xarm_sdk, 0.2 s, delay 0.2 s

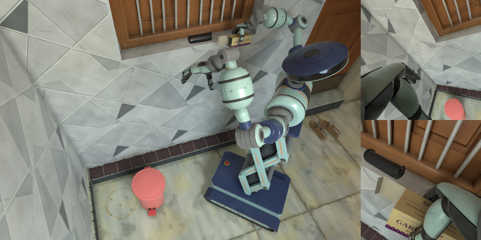R 466 -348 1295, 9 25 -96, 78 -62 -9, 59, tips 15 10 124, 21 84 125, 4 84 125, -13 86 122. L 432 365 1533, 1 2 -100, -100 1 -1, 96, tips 15 12 123, 21 -106 124, 4 -106 125, -13 -107 122. Camera 150 1110 2301, 27 -55 -79, -89 -45 1
right.set_servo_cartesian([466.3, -348.1, 1294.7, -174.5, -14.4, 49.8])
right.set_gripper_position(519)
right.move_thumb(15.2, 10.2, 124.3)
right.move_index(21.2, 83.6, 125.3)
right.move_middle(4.2, 84.0, 125.1)
right.move_ring(-12.8, 85.7, 121.7)
left.set_servo_cartesian([432.0, 364.9, 1532.8, -179.3, 1.1, -90.6])
left.set_gripper_position(850)
left.move_thumb(15.0, 12.0, 123.1)
left.move_index(21.1, -105.6, 124.2)
left.move_middle(4.0, -106.2, 125.3)
left.move_ring(-12.6, -106.9, 121.5)

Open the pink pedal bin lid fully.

right.set_servo_cartesian([495.4, -263.3, 1249.3, -168.2, -28.3, 57.7])
right.set_gripper_position(389)
right.move_thumb(15.2, 23.1, 123.3)
right.move_index(21.0, 79.1, 125.2)
right.move_middle(4.5, 78.2, 124.3)
right.move_ring(-12.7, 85.1, 121.6)
left.set_servo_cartesian([408.8, 408.0, 1444.0, -178.3, 1.5, -91.3])
